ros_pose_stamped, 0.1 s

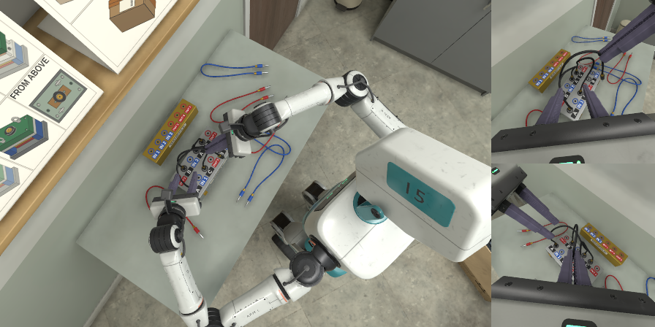R 508 216 276, 35 54 -76, 84 -55 0, 5. L 496 333 244, 52 -46 -71, -58 -81 10, 48. Base. Camera 255 284 1085, 17 -15 -97, -66 -75 0
right_pose: {position: {x: 0.5077, y: 0.2158, z: 0.2760}, orientation: {x: -0.826, y: -0.447, z: -0.302, w: 0.163}}
right_gripper: {position: 0.0047}
left_pose: {position: {x: 0.4957, y: 0.3326, z: 0.2439}, orientation: {x: 0.887, y: -0.266, z: 0.343, w: 0.158}}
left_gripper: {position: 0.0483}
base: {forward: 0.0000, left: 0.0000, turn_left: 0.000}

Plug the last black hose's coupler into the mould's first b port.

right_pose: {position: {x: 0.5077, y: 0.2157, z: 0.2765}, orientation: {x: -0.826, y: -0.447, z: -0.302, w: 0.163}}
right_gripper: {position: 0.0000}
left_pose: {position: {x: 0.4691, y: 0.2927, z: 0.2340}, orientation: {x: 0.895, y: -0.224, z: 0.329, w: 0.201}}
